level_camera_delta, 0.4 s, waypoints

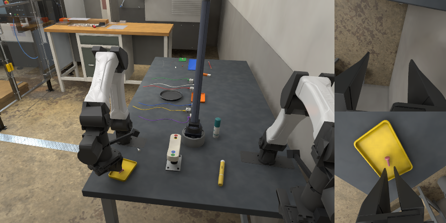R -173 609 622, 6 100 3, 76 -3 -65, 14. L 327 515 375, -1 100 1, 98 1 -18, 75. Camera 643, 0 51 86, 100 0 0

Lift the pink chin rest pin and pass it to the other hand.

R500518506500504500501 L500500500
